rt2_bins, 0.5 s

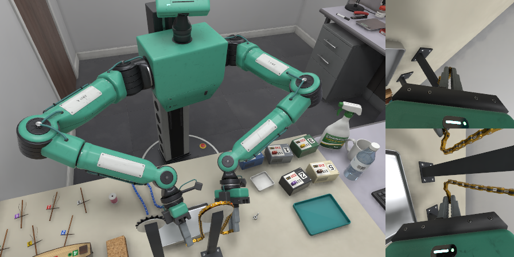R 674 -268 126, 80 2 -60, 60 1 80, 7. L 698 -118 119, 82 -34 -47, 58 46 68, 7. Camera 928 -388 930, -61 31 -73, 44 90 1

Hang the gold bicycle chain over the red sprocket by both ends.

0 128 130 111 127 131 128 255 127 126 111 129 132 128 255
